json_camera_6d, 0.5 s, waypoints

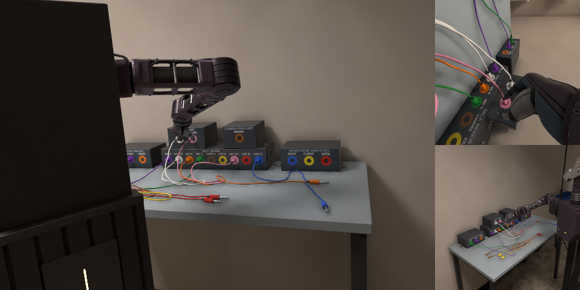R -104 -24 1337, 52 46 72, -80 -5 60, 12, tips 12 22 105, 13 57 106, 5 36 62, -8 34 55, -18 32 50. Base. Camera 363, -8 -98 -19
{"arm": {"position": [-0.104, -0.024, 1.337], "rotation": [-0.315, 0.887, -0.336, -0.795, -0.054, 0.604], "gripper": 0.012, "thumb": [0.012, 0.022, 0.105], "index": [0.013, 0.057, 0.106], "middle": [0.005, 0.036, 0.062], "ring": [-0.008, 0.034, 0.055], "little": [-0.018, 0.032, 0.050]}, "base": [0.000, 0.000, 0.000]}

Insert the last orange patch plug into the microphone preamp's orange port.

{"arm": {"position": [0.045, 0.008, 1.261], "rotation": [-0.530, 0.847, -0.031, -0.304, -0.155, 0.940], "gripper": 0.012, "thumb": [0.012, 0.022, 0.104], "index": [0.013, 0.056, 0.106], "middle": [0.005, 0.036, 0.062], "ring": [-0.008, 0.034, 0.055], "little": [-0.017, 0.032, 0.050]}, "base": [0.000, 0.000, 0.000]}
